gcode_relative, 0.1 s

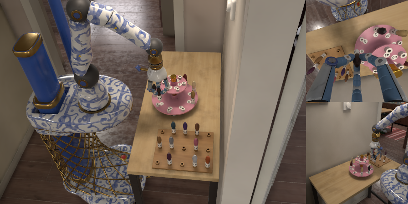R 374 31 993, 1 -1 -100, 70 71 0, 14, tips 0 -15 146, 13 8 146, -13 7 146. Base. Camera 601 -1028 2070, -16 67 -73, 99 15 -9

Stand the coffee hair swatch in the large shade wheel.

G91 G1 X-4.6 Y6.9 Z-6.7 A0.1 B-0.1 C0.2 S0.1
